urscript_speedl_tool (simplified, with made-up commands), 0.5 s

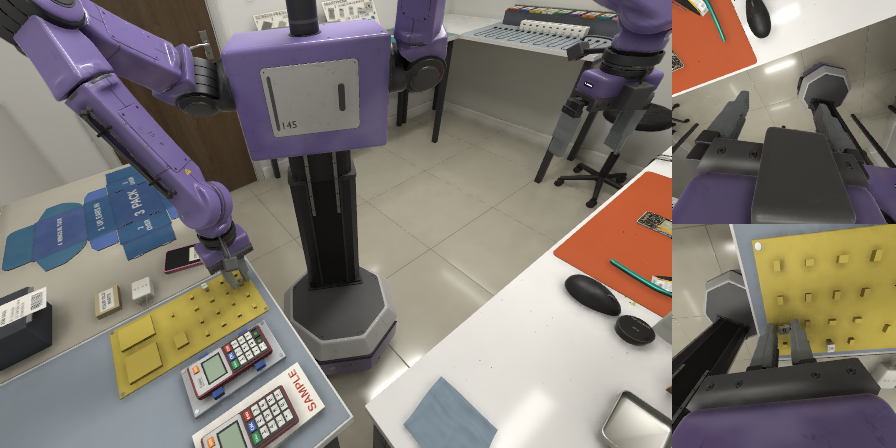R -256 535 428, 0 100 0, -76 0 -65, 21. L 425 302 507, 0 100 0, -99 0 -11, 94. Base. Camera 559, -5 67 74, 100 7 0

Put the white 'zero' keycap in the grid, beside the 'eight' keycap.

right: speedl(in_tool([0.000, 0.000, 0.000, 0.00, 0.00, 0.00]), a=5)
right: rq_move(229)
left: speedl(in_tool([0.000, 0.000, 0.000, 0.00, 0.00, 0.00]), a=5)
left: rq_move(0)
set_base([0.000, 0.000, 0.000])
